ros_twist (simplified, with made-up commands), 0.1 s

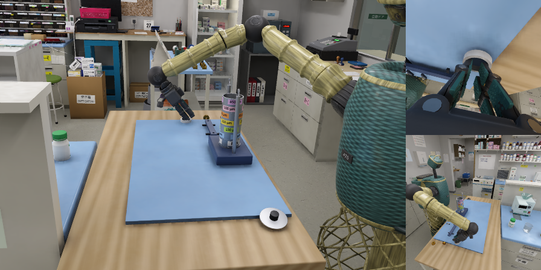R 632 -625 45, -61 2 -79, -3 -100 0, 17. Base. Camera 847 945 581, -17 -91 -37, -99 17 4

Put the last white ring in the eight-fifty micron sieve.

twist: {linear: {x: -0.002, y: 0.059, z: 0.115}, angular: {x: 0.00, y: 0.00, z: 0.00}}
gripper: {position: 0.017}
cmd_vel: {linear: {x: 0.000, y: 0.000}, angular: {z: 0.00}}
